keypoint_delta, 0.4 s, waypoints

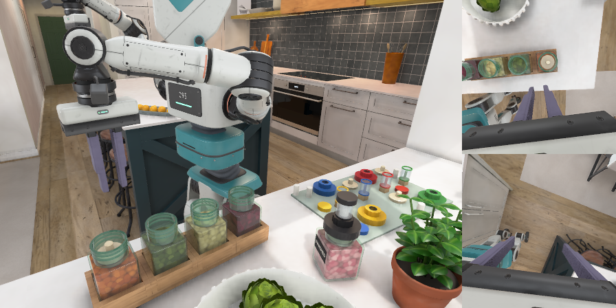R -566 91 1120, 0 100 0, -68 0 74, 128. L -241 273 499, 0 100 0, -80 0 -60, 25. Base. Camera 500, 0 39 92, 100 0 0

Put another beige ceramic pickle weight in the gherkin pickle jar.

R500500499 L501500499500500500500500500 B500500565
